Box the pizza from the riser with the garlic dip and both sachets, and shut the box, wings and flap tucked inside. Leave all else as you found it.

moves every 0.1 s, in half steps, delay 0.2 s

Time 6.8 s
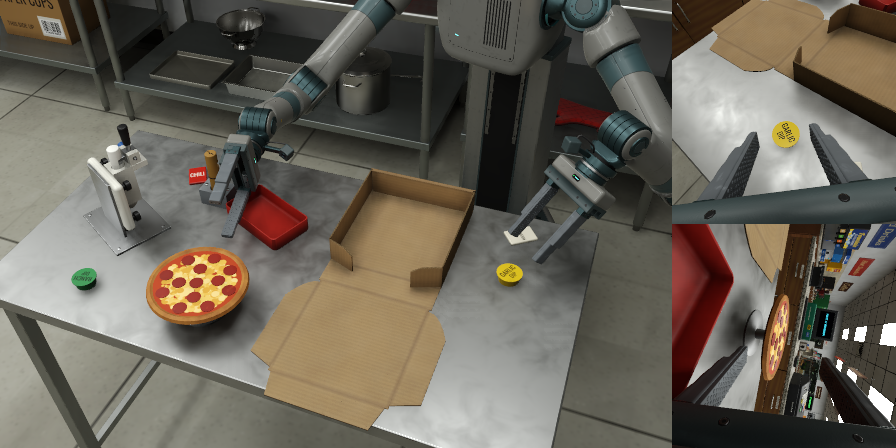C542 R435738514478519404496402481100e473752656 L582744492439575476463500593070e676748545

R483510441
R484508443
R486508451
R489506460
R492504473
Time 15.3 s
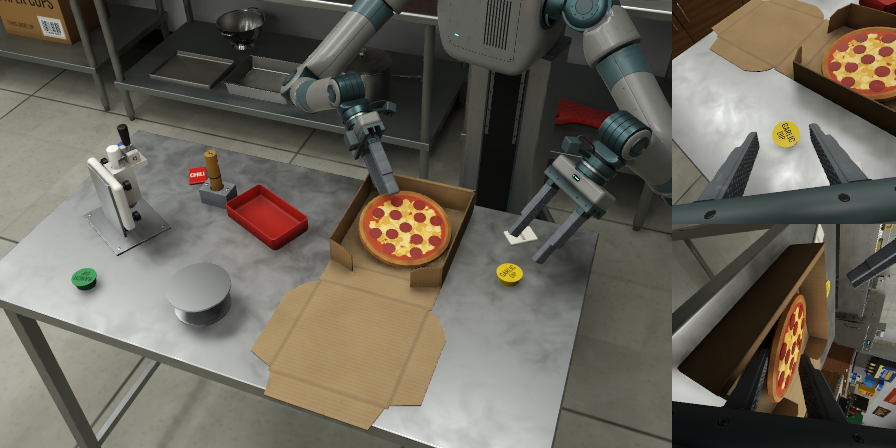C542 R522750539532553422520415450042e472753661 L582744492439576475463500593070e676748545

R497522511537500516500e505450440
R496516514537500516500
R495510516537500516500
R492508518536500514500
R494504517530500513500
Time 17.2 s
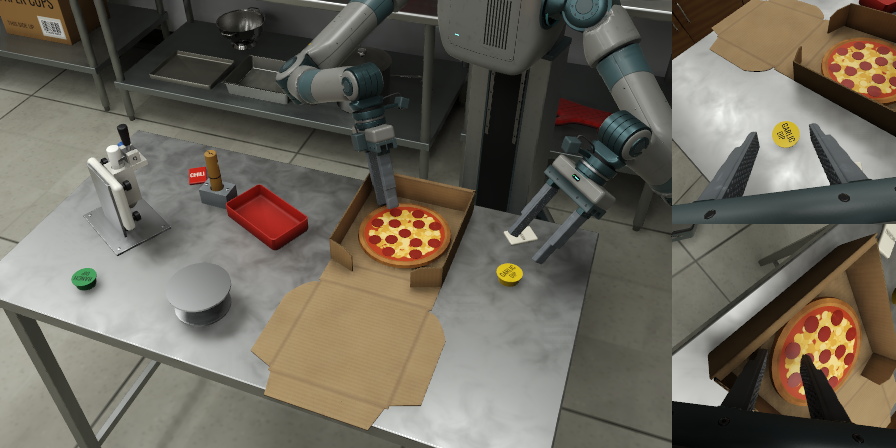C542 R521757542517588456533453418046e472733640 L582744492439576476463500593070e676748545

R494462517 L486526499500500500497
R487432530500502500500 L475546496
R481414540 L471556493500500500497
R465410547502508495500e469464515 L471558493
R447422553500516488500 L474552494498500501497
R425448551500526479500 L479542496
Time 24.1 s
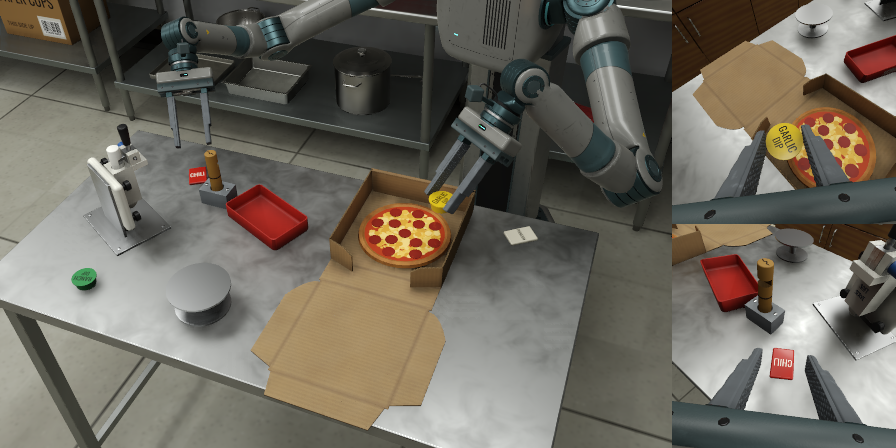C542 R410745589510567427401500486060e450736700 L539726507443575466450500586048e640734530

L442588523500494500500
L465592511
L484588500
L494578497
L495562496
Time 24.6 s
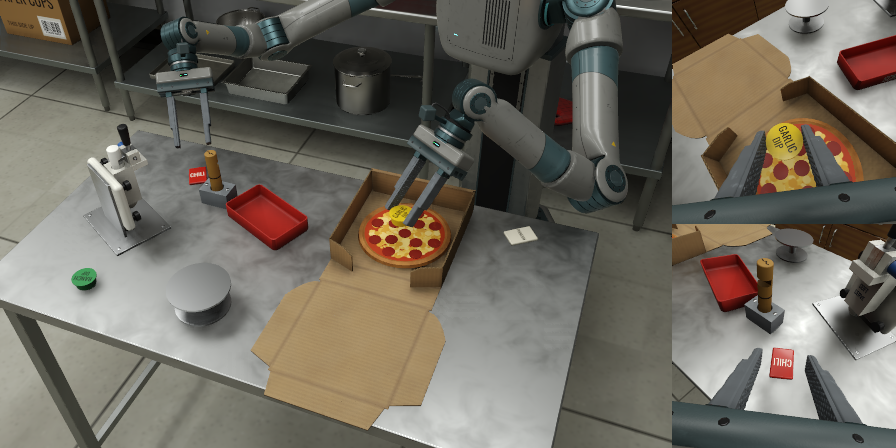C542 R409745589510567427401500486060e450736700 L523742514445575463445500583048e628743535

L498546497498500501516
L499528498
hold
hold
hold
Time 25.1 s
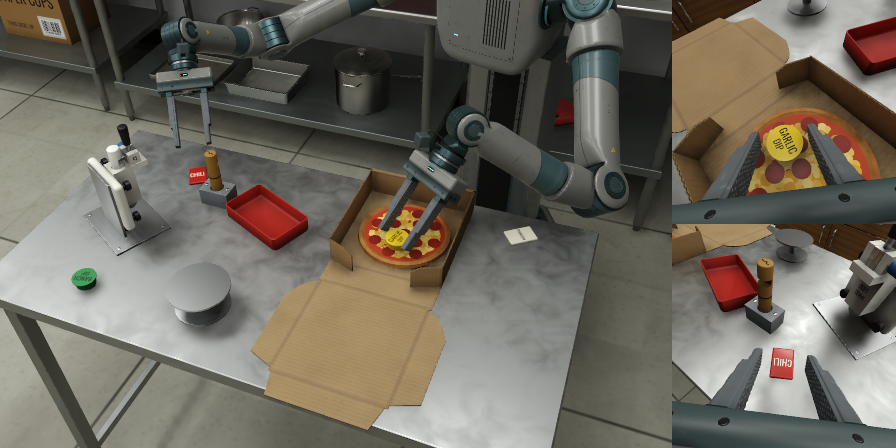C542 R410745589510567427401500486060e450736700 L521755513444574463445500583064e631750539

hold
hold
hold
L504498500
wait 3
R502510492 L505480502
R503526485500498500497 L510460506
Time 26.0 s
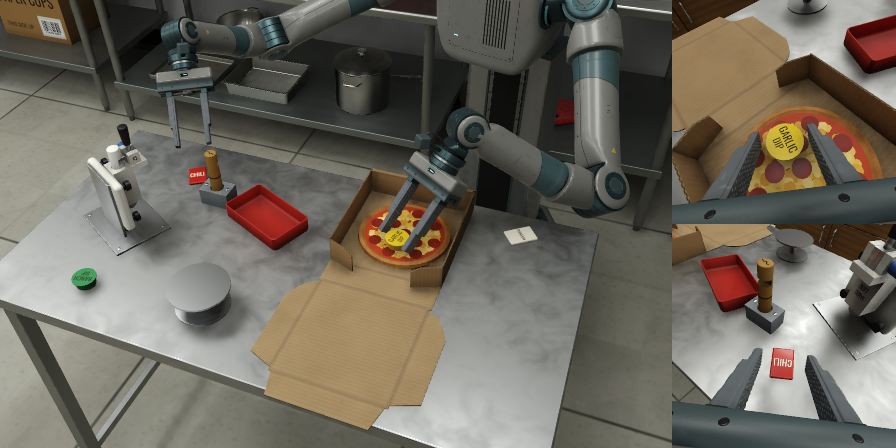C542 R410745589510567427401500486060e450736700 L522756513444574462445501583064e632750539

R504544475 L517430509
R503554469500496500497 L526412513
R505554468 L553418514502504499500e515466478
R505548472498498501497 L584438515502510499500
R505540476 L614470514502516499500
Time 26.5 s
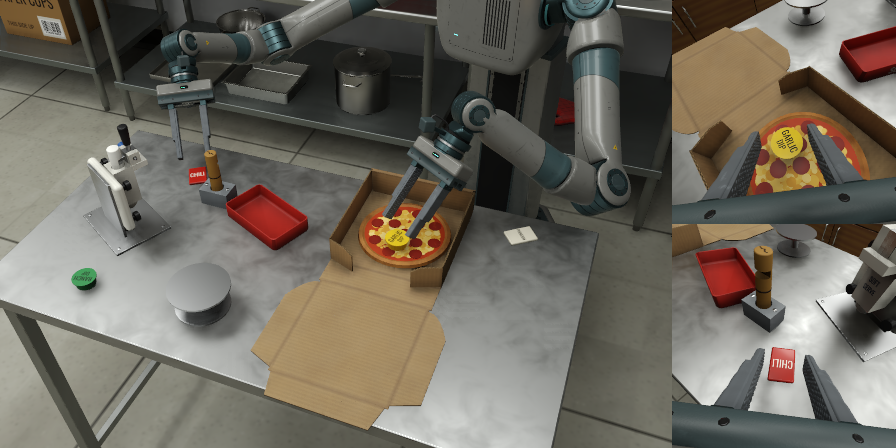C542 R410752585511567427401500485053e451738697 L524745514444574462445501583064e631746537

R505530481498500501497 L629490513500518500500
R505518488 L638504512502520499500
R504508495501500502497 L639508514502520499500
L640510513502520499500
R503498501500500500497 L640510513502520499497
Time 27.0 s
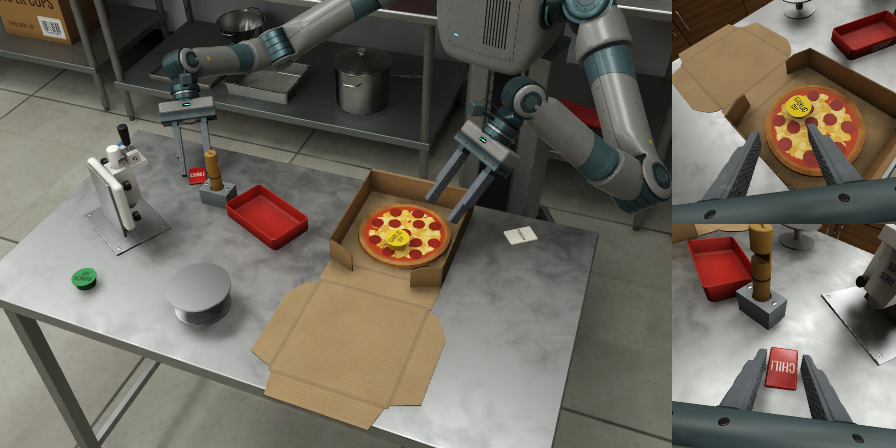C542 R410760580512567426401500484044e453741693 L547740517441574469454500589064e650743535

L640510513502520499500e673466550
R501498502500500500497 L638510512501520497500e669454556
L629510513499520498500e657448563
R501498502 L617512512499518498500e636454566
R501498502500500500497 L596510512500516500500e601472562
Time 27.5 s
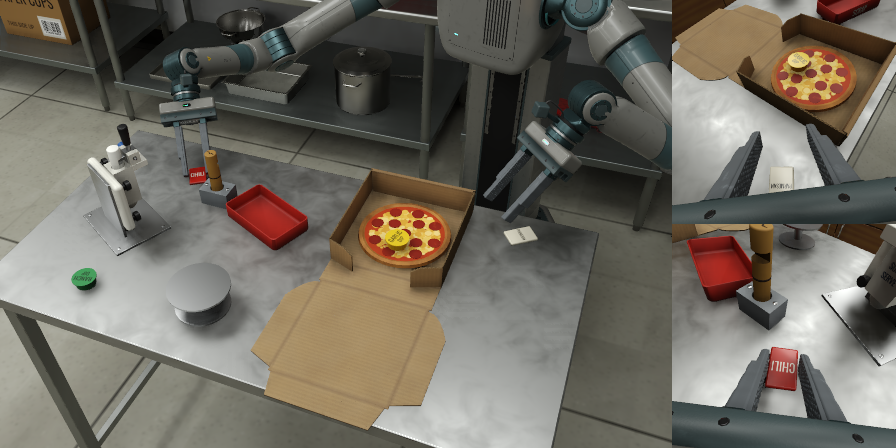C542 R410760580512567426401500484040e453741693 L576742519437575478467500594061e687737543

L576508508502512499500e571482549
R499486503 L549504505e540492530
R498466505 L527502503
R499440510500500500497 L511500503
R499418514 L504500503499500498500
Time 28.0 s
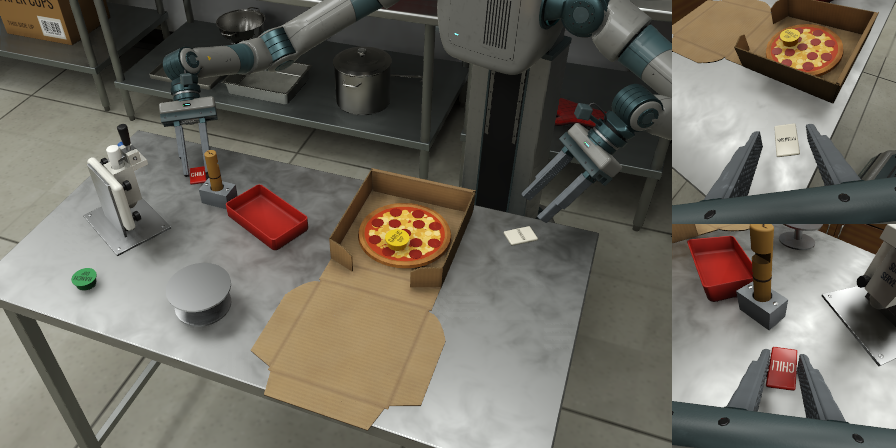C542 R410759580512567427401500484038e453741693 L593744521436575484476500597061e708731555

R500414516
R499426514 L501498502
R500450509e492482491
R500472504
hold
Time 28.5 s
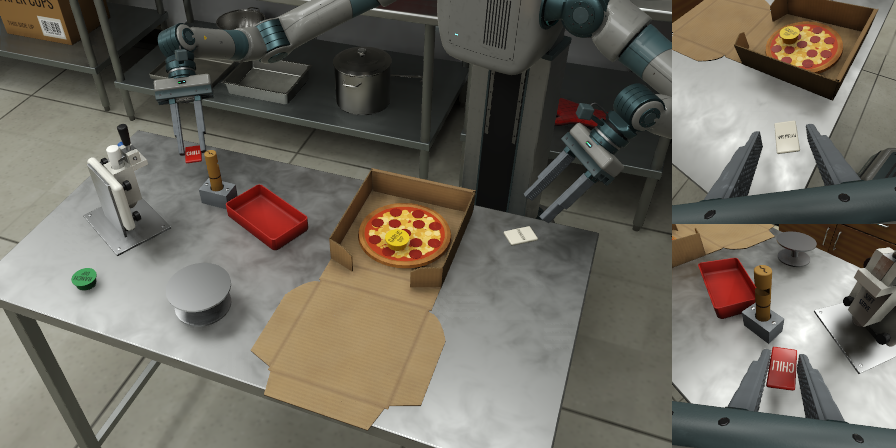C542 R410746583512567427401500484037e450734694 L594744521436575484476500597061e709730556

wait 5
L502500503
hold
hold
hold
R516490496
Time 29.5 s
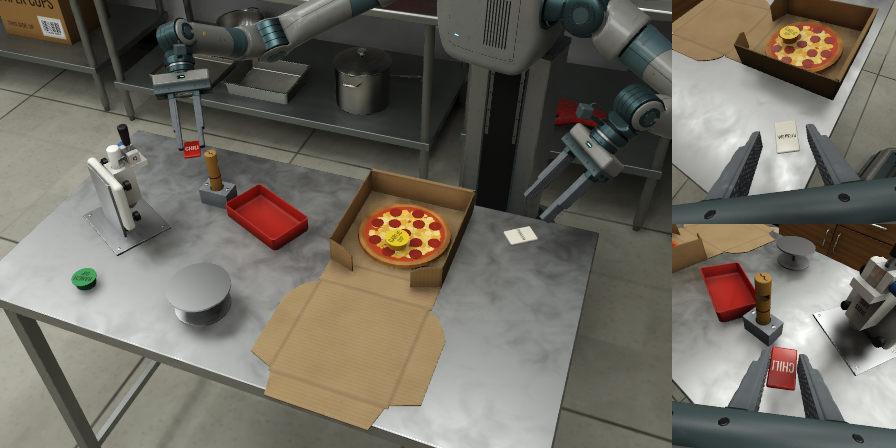C542 R410742583512567427401500484037e450734693 L594745521436575484476500597061e709730556

R536478487
R566464474503500501500 L501498502
R590452463 L501498502
R609444453503500501500
R620444449503500501500
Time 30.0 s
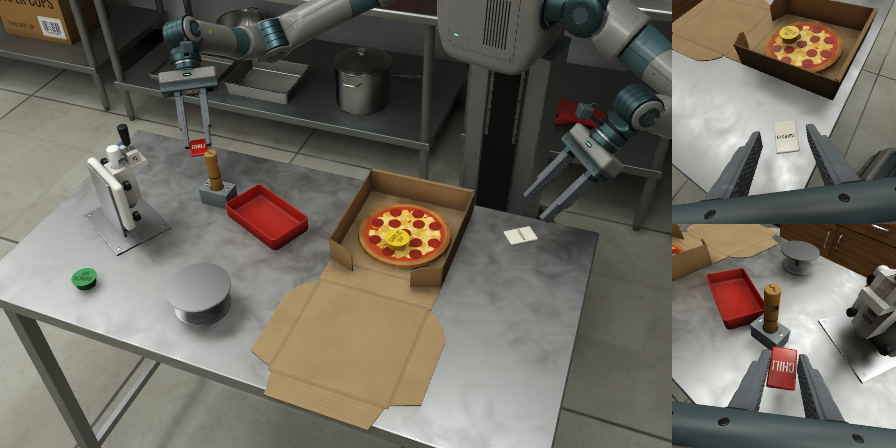C542 R416739580512567427401500484037e450734692 L594745521436576484476500597061e709730556

R625448446e510500444
R625454446503498501500e512500436
R629462444503498498500e517502428
R629468444e518498426
R632476444504500500500e521500424
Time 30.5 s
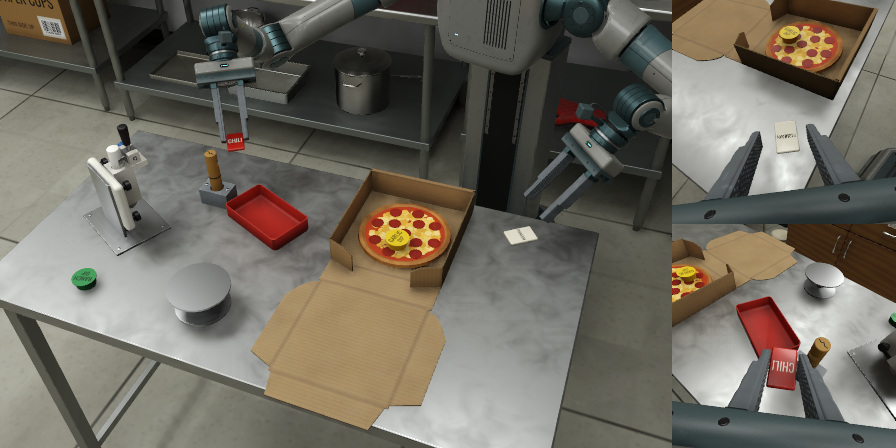C542 R441729569511569429401499484037e451733684 L594745521436576484476500597061e709730556

R632482444e525500422
R633488443503498501500e530504419
R633496443e536506418
R633504443502498499500e542508415
R632510444503498501500e547510416
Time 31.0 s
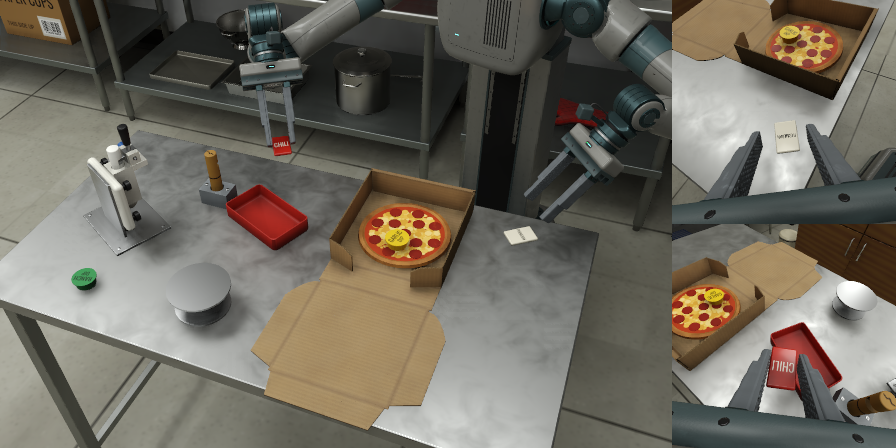C542 R468725557511571431401499484037e455733669 L594745521436576484476500597061e709730556

R632518444
R630524445504500500500
R628530446
R626536447
R622544448503498501500
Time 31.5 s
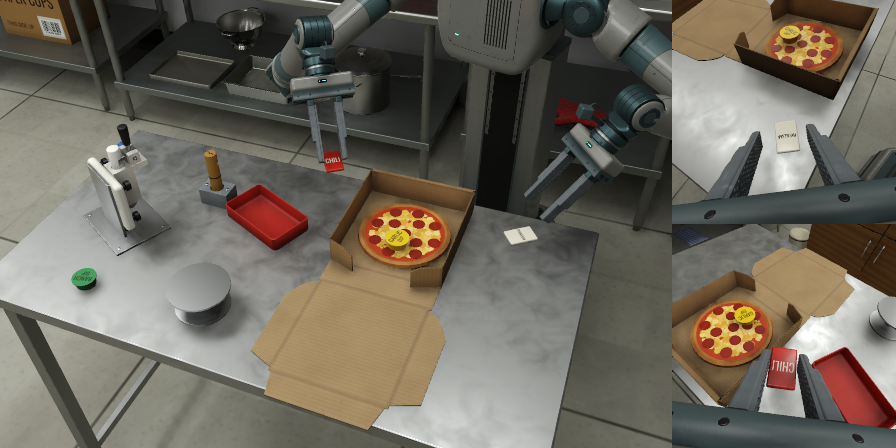C542 R495729545511573432401500483037e465735652 L594745521436575484476500597061e709730556

R614554450e570530440
R589570459
R560586468
R530590481500500500500
R512584489
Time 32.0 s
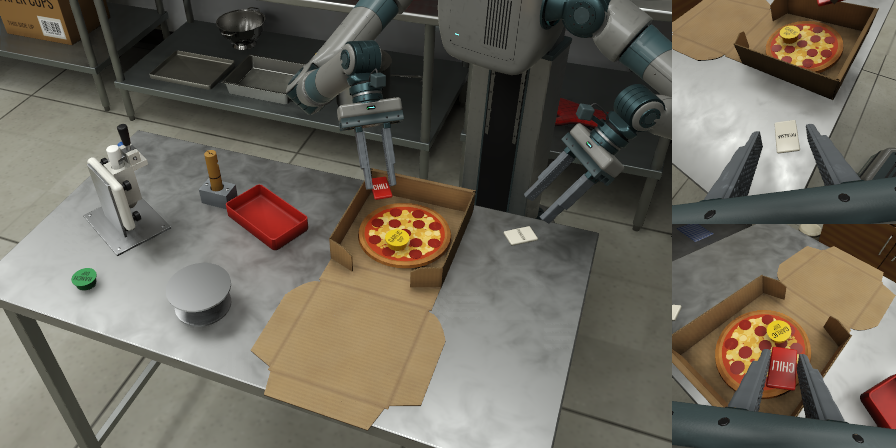C542 R516738535511574434402500483037e478740639 L594745521436575484476500597061e709730556

R503568494
R501552497500500500516
R499530498
R500514500
hold
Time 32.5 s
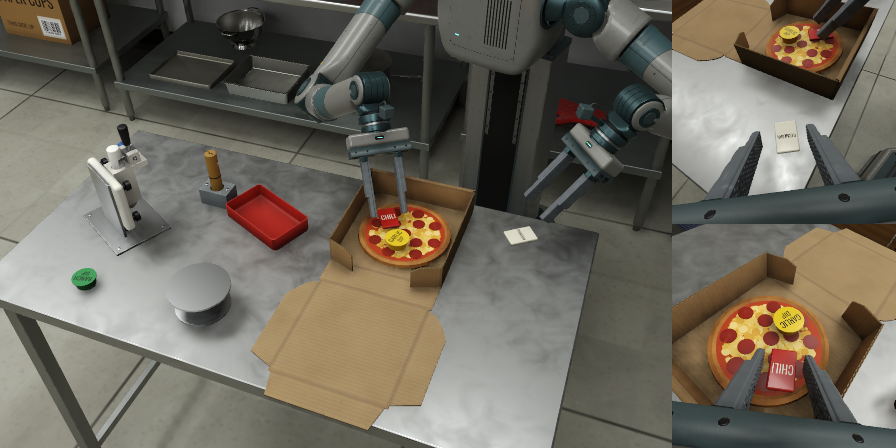C542 R520755531511574434401500483053e482749641 L594745521436575484476500597061e709730556

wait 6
R498496505
hold
hold
R499498503
hold
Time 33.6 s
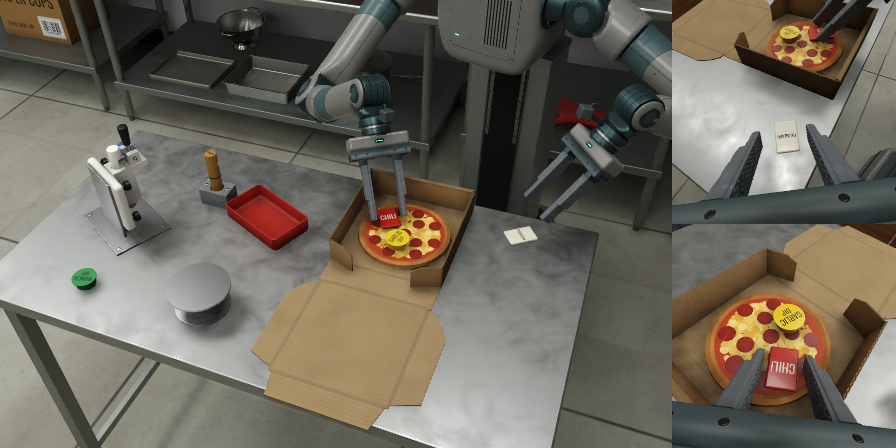C542 R520756531511574434401500483053e482750642 L594745521436575484476500597061e709730556

R499496503 L499500503
R499482507 L492512502
R499462510 L484526500500502500497
R498434517 L476544498
R493414520500502500497 L470554496500502500497
R471410521500504500500e478456485 L470556496
R440418515500506500497e471456493 L471550498500500500497
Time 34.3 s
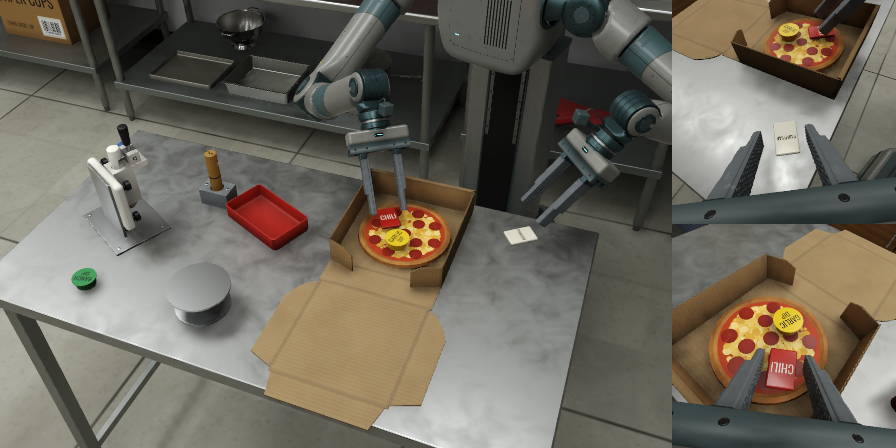C542 R520752532511574434401500483053e481747641 L592748520436576485477500597058e708733556

R408436508497508499500 L477542499
R385450500497510499497 L481534499500500500497
R373460498497512499500 L489520501
R367462497498514501497 L497508502498500501497
R367464497498514501500 L499502503
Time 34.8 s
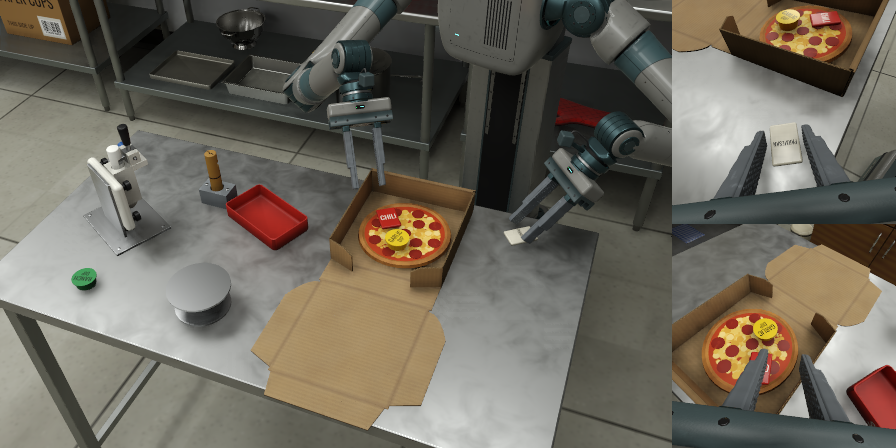C542 R510737534509574433401500486044e475739641 L587758519436576485477500597049e703740556

R366462495498514501497 L501498502500500500497
R366464495497514499500 L499498503500500500500
R366464495496514500497 L499496503500500500497
R372466496496514500500e478468510 L499498503
R382468498497514502497 L501498502500500500497
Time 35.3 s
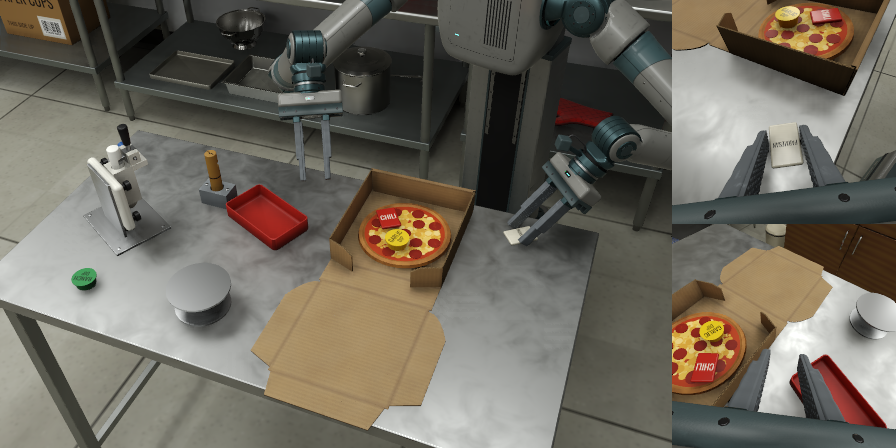C542 R480729533502573432400500496038e466731645 L586760519436575485477500597043e703741557

R405474498498510501500 L501498502
R429480501498508501497 L501494502
R459488500 L504480503500500500497
R482494501498504501497 L506458503
L510430506
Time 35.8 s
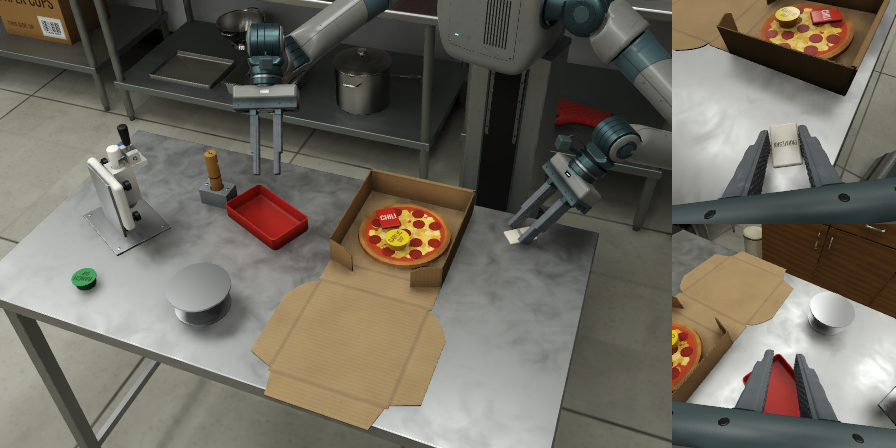C542 R458724532497572431400500504029e462724647 L586760519436575485477500597039e703741557

R499496503500500500497 L510414506
R500498504500500500500 L510416506500500500497
R499498503500500500497 L509430504
L506456503
R501498502500500500497
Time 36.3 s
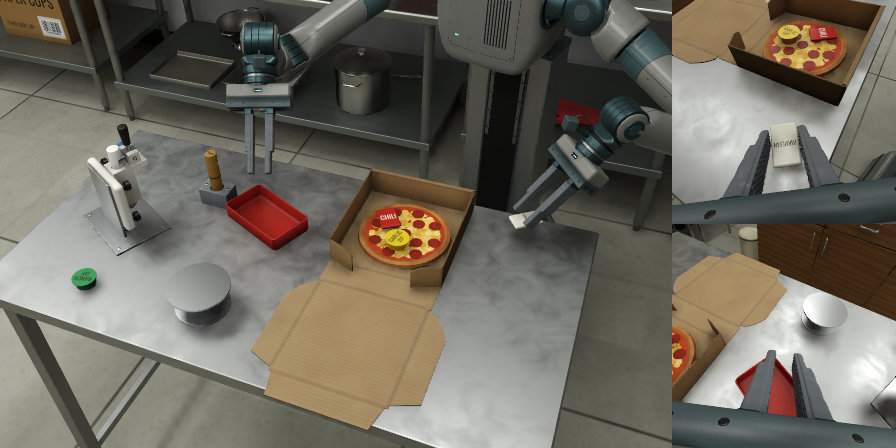C542 R455723531496572431400500506023e462723648 L587748519436575485477500597038e703734553

hold
R500498504500500500497 L500496504
hold
R500498504500500500497
hold
